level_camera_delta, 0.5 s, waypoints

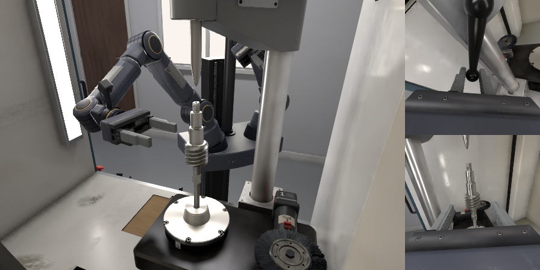R -90 215 488, 86 0 -51, -51 1 -86, 75. L 178 93 639, 39 42 -82, -78 62 -5, 26. Camera 619, 0 41 91, 100 -1 0

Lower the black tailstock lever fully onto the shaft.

R479491512500500500500 L475518483488494536474
